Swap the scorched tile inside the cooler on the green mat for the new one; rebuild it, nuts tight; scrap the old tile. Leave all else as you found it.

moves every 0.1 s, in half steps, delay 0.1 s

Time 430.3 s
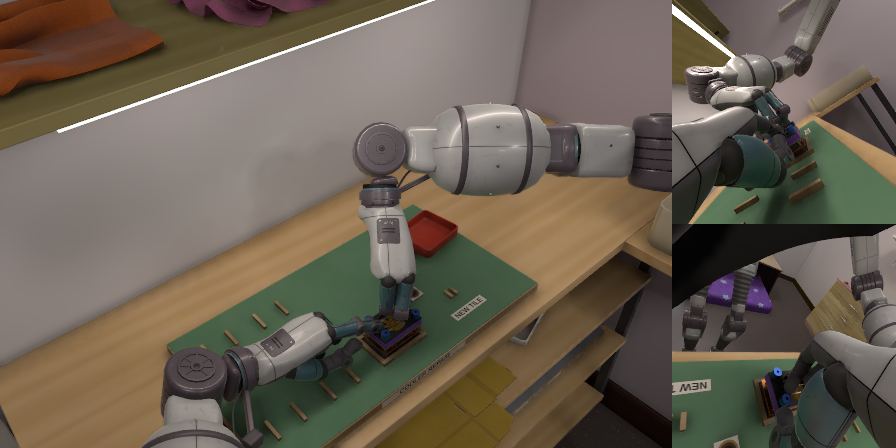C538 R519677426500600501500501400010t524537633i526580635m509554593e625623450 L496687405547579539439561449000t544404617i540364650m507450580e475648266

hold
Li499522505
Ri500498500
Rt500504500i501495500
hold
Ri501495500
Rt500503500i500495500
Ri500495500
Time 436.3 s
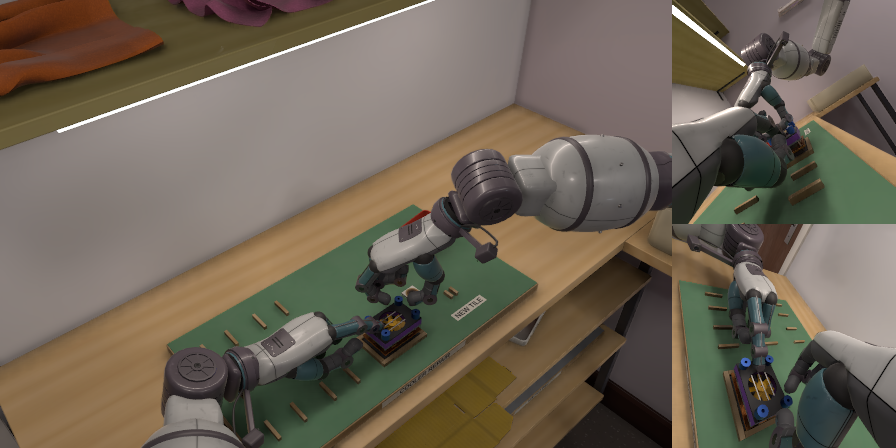C538 R521677426500600501401499512013t524535633i526581635m509554585e659634445 L496687405547579539439561449000t544404617i540364649m507450580e475648266

Rt500502500i500499500m500500506
Ri500499500
Li499522506
hold
R498500502
R498484502 Li498522506
R498470502500496500500
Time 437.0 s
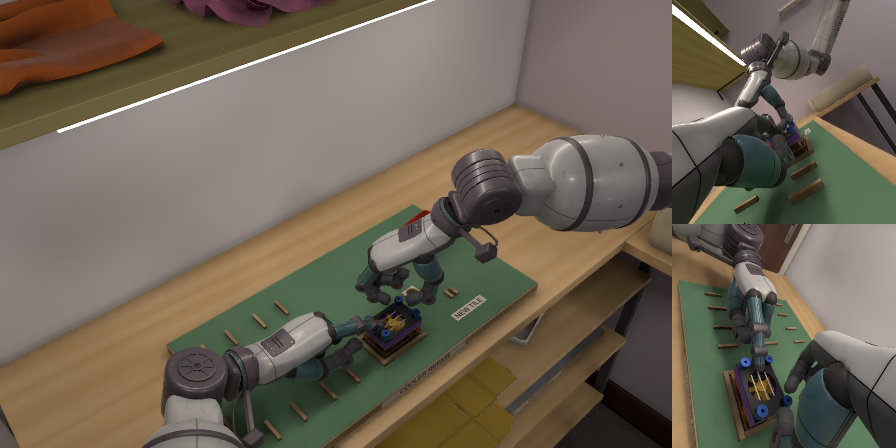C538 R521677427500600501401499512010t524537633i526580635m509554592e659634446 L496687405547579539439561449000t544404617i540364649m507450580e475648266

R496472501500476500500 Li498522506
R496488501500452498500e494462522
R496498503500436498500e490460524
R496498503498432500500
R496504501496430501500
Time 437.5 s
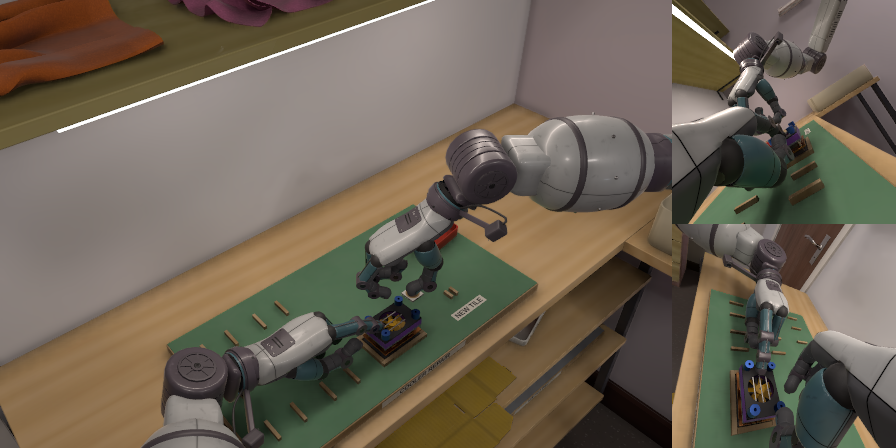C538 R521671426500600502401500485010t524537633i526580635m509554592e658627449 L496687405547579539439561449000t544404617i540364650m507450580e475648266

R496502501498428500500
R496504501498428498500
R496504501498428498500
R494506499498428498500
R494506501498428498500
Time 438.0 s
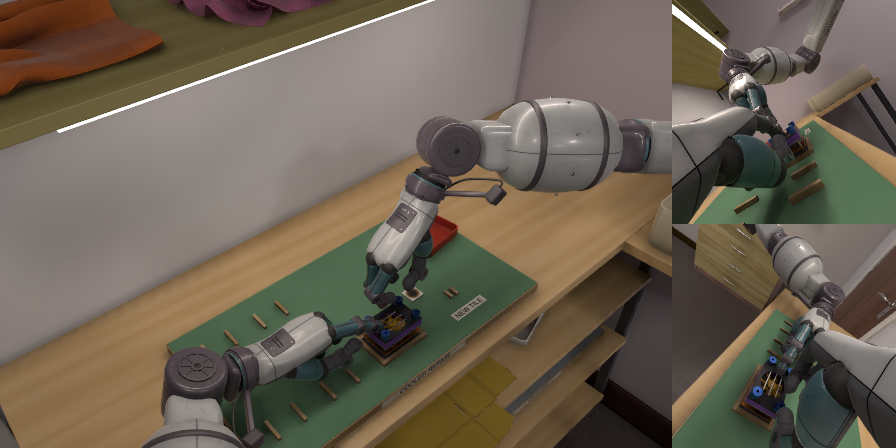C538 R520672426499600501428500431010t524537633i526580635m509554592e648624452 L496687405547579539439561449000t544404617i540364650m507450580e475648266

R496506501500428498500e425490500
R496504501500428498500
R496504499500428498500
R496506499500434498500 Li498521506
R496504501500456498500
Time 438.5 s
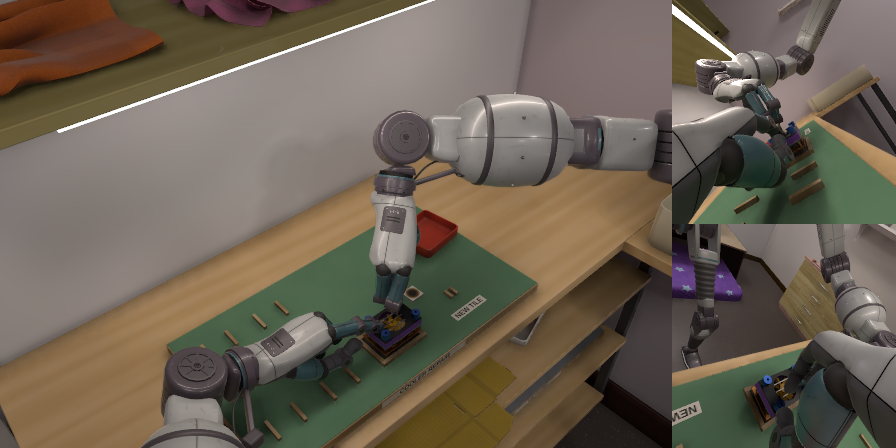C538 R520673426499600501481500402010t524537633i526580635m509554592e631622451 L496687405547579539439561449000t544404617i540364650m507450580e475648266

hold
hold
hold
Li498522506
R496506503
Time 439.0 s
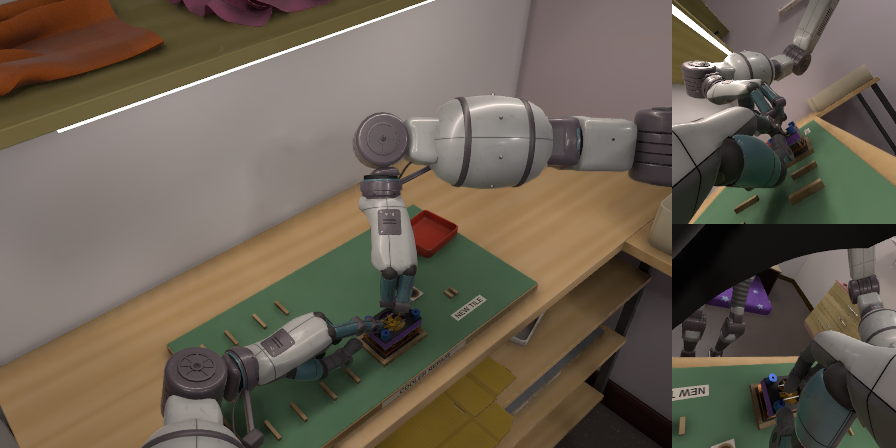C538 R520673426500600501500501400010t524537633i526580635m509554592e625621451 L496687405547579539439561449000t544404617i540364650m507450580e475648266

R498518502e498500500
R498530502
R500526502
hold
hold
